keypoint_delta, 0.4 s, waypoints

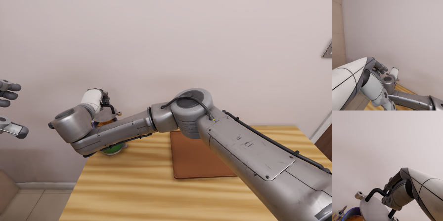R -274 376 545, 3 75 66, 0 -66 75, 6, tips 16 38 134, 25 60 135, 6 61 135, -11 61 131. L -241 142 202, 53 67 52, 67 4 -74, 104, tips 9 10 133, 25 -112 135, 7 -113 135, -11 -113 131. Camera 645, 0 60 80, 100 0 0

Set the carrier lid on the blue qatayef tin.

R491517502497495507498503497t500513495i499492497m500497498r500499500 L501500500500501500500501500
